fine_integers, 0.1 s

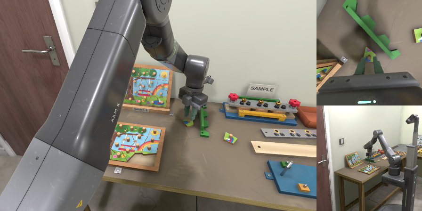R 622 -235 847, 0 0 -100, -64 -76 0, 23. Base. Camera 27 -186 1331, 79 12 -60, 16 -99 2
62211,-23490,84747,29494,-10769,3,2331,0,0,0

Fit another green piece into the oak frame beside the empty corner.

62225,-23468,84166,29496,-10769,2,2331,-11,-24,0
